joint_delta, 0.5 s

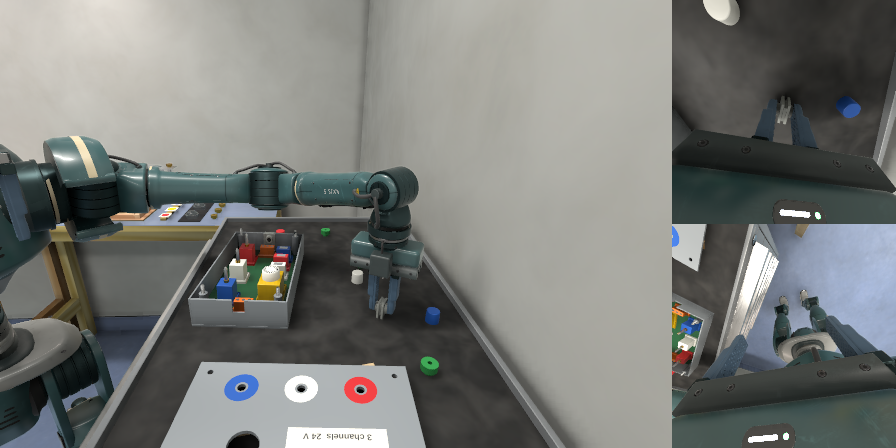R joints 126 7 -81 97 -52 97 -84, 284 51 1300, 0 0 -100, 0 -100 0, 110. L joints 77 67 -63 69 -101 103 -69, 478 534 1106, 0 2 -100, 93 38 0, 21. Torso joints 499. Base. Camera 778 105 1457, -65 66 -37, 70 71 3

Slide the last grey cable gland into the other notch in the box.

R500500500501500500500500 L533492507491493537496488 B500500500
